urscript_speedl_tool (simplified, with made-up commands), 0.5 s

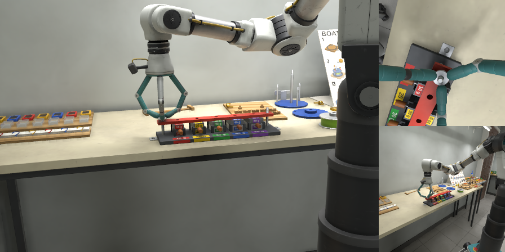R -84 304 1100, 0 100 0, -6 0 100, 17, tips 0 -15 167, 13 7 167, -13 7 167. Base. Camera 342, -1 27 96, 100 3 0

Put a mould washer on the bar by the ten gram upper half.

speedl(in_tool([-0.002, 0.000, 0.003, 0.00, 0.00, 0.00]), a=5)
rq_move(252)
set_thumb([0.000, -0.002, 0.003])
set_index([0.004, 0.001, 0.003])
set_middle([-0.004, 0.003, 0.003])
set_base([0.000, 0.000, 0.000])
